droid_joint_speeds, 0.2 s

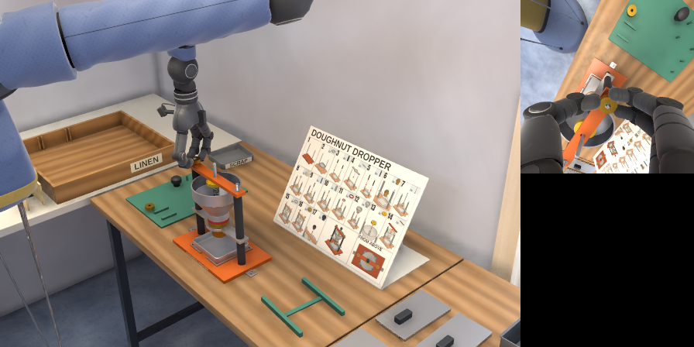R joints 99 29 -114 121 -70 -4 155, 610 -91 240, 0 -2 -100, 91 42 0, 15, tips 0 -21 158, 15 11 158, -15 21 160. Torso joints 887. Base. Camera -270 -1366 1036, 58 66 -48, 74 -67 -3

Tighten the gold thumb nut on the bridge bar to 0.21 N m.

[-0.02, 0.01, 0.03, 0.00, -0.02, -0.01, 0.26, 1.00, 0.000, 0.000, 0.000, 0.000, 0.005, 0.001, 0.000, -0.002, -0.005, 0.001, 0.000, 0.000, 0.00]
